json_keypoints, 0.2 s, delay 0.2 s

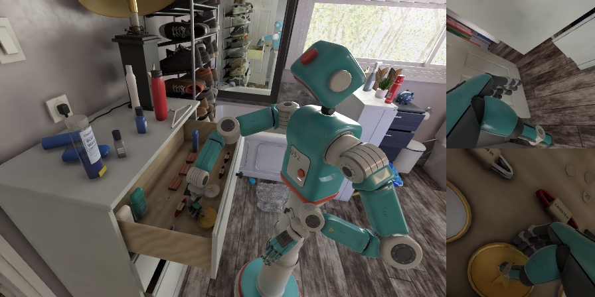R 393 -90 21, -32 50 -81, 57 -58 -58, 26, tips 10 13 82, 14 49 83, 3 49 83, -8 49 80, -19 51 72. L 229 146 60, 0 0 -100, -100 0 0, 63, tips 10 8 81, 14 -69 82, 3 -70 83, -8 -70 80, -19 -69 68. Camera 528 393 649, -34 -76 -55, -92 38 5
{"right": {"points": [431.0, -150.2, 118.1, 380.0, -77.1, 34.5, 406.0, -103.8, 7.9], "thumb": [9.6, 13.2, 82.1], "index": [13.5, 49.0, 82.7], "middle": [2.7, 48.7, 82.7], "ring": [-8.0, 49.1, 80.4], "little": [-18.6, 50.8, 72.4]}, "left": {"points": [229.5, 146.3, 180.5, 187.6, 146.3, 60.6, 271.0, 146.4, 60.4], "thumb": [10.0, 7.6, 81.3], "index": [13.9, -69.4, 82.1], "middle": [2.6, -69.7, 82.7], "ring": [-8.3, -70.2, 80.2], "little": [-18.6, -68.6, 67.6]}}

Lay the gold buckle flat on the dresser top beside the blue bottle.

{"right": {"points": [422.5, -146.4, 116.1, 366.9, -69.4, 39.3, 391.5, -94.1, 10.2], "thumb": [9.4, 13.2, 82.4], "middle": [2.7, 47.9, 82.6], "ring": [-8.0, 49.0, 80.4], "little": [-18.5, 50.7, 72.4]}, "left": {"points": [229.5, 146.3, 180.4, 187.6, 146.5, 60.5, 271.0, 146.5, 60.4]}}
